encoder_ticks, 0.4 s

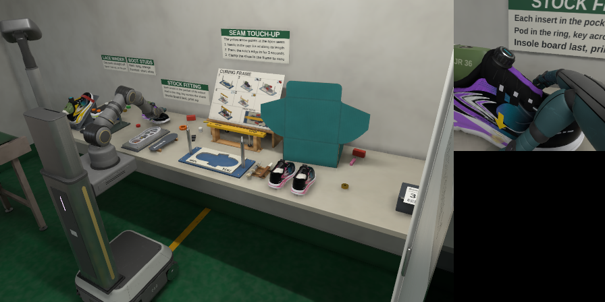R joints -1 55 14 83 -29 -22 59, 677 202 50, 30 66 -69, 95 -21 22, 81, tips 13 -19 98, 18 98 99, 4 99 100. Torso joints 502. Base. Camera -865 -1370 922, 73 49 -48, 52 -85 -7
2036,2670,2208,2993,1717,1803,2719,81,13,-19,98,18,98,99,4,99,100,502,0,0,2048

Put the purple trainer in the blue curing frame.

1927,2583,2101,3012,1814,1906,2656,81,13,-20,98,18,97,99,4,99,100,502,0,0,2048
